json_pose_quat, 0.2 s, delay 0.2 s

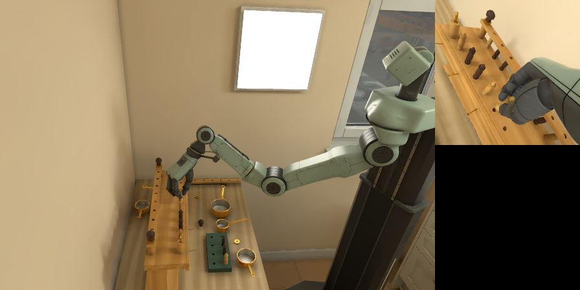R 692 -365 312, 0 0 -100, 99 16 0, 4, tips 19 45 148, 31 67 150, 8 70 150, -14 52 67. Base. Camera 1056 593 1147, -41 -76 -51, -89 45 5
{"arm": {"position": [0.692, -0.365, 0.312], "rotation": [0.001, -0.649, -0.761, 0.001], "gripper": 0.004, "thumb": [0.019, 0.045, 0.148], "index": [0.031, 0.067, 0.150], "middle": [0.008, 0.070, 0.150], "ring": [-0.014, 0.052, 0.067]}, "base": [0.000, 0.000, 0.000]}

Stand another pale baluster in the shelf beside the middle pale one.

{"arm": {"position": [0.689, -0.366, 0.298], "rotation": [-0.023, -0.652, -0.758, -0.020], "gripper": 0.000, "thumb": [0.019, 0.052, 0.146], "index": [0.029, 0.062, 0.148], "middle": [0.008, 0.066, 0.148]}}
